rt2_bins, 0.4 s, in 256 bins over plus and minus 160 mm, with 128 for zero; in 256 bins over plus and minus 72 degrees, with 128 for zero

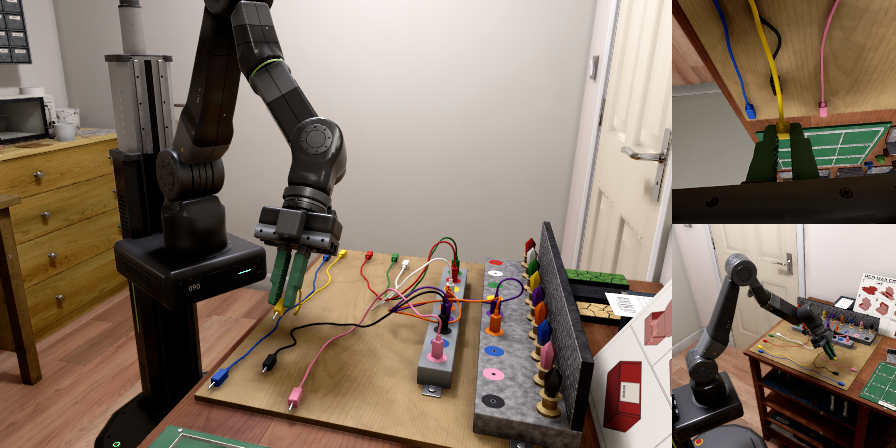R 606 -162 102, 23 -52 -82, 89 45 -3, 11. Camera 1119 -547 407, -69 66 -30, 69 73 0

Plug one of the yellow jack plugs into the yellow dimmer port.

0 126 192 149 153 142 134 254
